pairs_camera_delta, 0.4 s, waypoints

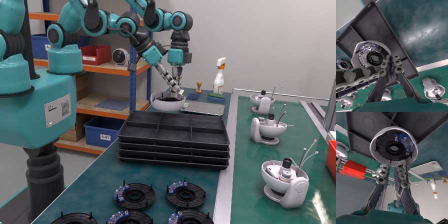R 17 -96 994, 56 70 44, -27 -34 90, 14. L 27 -71 1050, -8 97 24, 44 -18 88, 1. Camera 477, 5 -94 -34

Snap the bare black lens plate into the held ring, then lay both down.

R: position x=-45 y=-16 z=-102 rotation rx=+0.1 ry=+0.1 rz=-0.1 | L: position x=+21 y=+67 z=-77 rotation rx=-3.3 ry=+0.3 rz=-1.2 grip=-1
